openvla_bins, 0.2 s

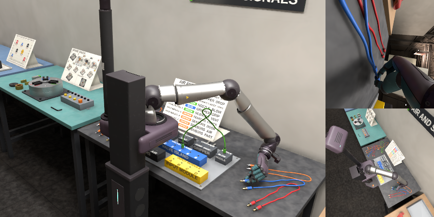R 400 334 1491, -78 61 13, 16 40 -90, 1, tips 15 35 124, 16 58 125, 7 45 63, -10 42 56, -22 41 51. Base. Camera 1726, 2 -92 -40

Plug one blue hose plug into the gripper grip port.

129 95 114 127 125 135 0 128 128 128 128 128 128 128 128 128 128 128 128 128 128 128 128 128 128
